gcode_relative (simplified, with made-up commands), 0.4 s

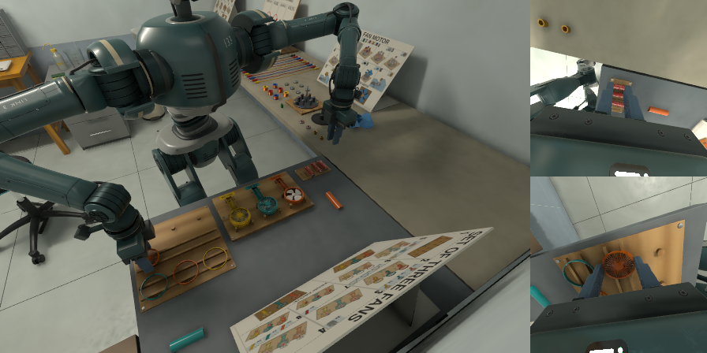R 294 -370 18, 1 0 -100, -95 31 -1, 54. L 361 284 91, 0 -1 -100, 97 -25 0, 19. Base. Camera 730 -356 592, -54 48 -69, 67 74 -2

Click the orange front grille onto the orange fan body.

T1 G91 G1 X15.7 Y54.7 Z29.3 A-0.2 B0.3 C0.4 S47.7
